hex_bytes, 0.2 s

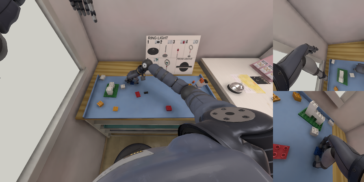R -38 571 506, -2 100 4, -99 -3 12, 18, tips 17 22 106, 18 65 107, 6 43 74, -10 40 65, -21 39 59. L -198 118 493, 0 100 0, 56 0 -83, 96, tips 15 12 123, 21 -106 124, 4 -106 125, -13 -107 122, -28 -104 102. Head -24 53. Camera 1429, 0 80 60, 100 0 0

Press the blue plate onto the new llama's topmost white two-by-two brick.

8007FF800800800800FC18068497E78137BF7D88008007F38008007EC8038017E1801801800800800800000800800800800800800800800800800800800800800800800800
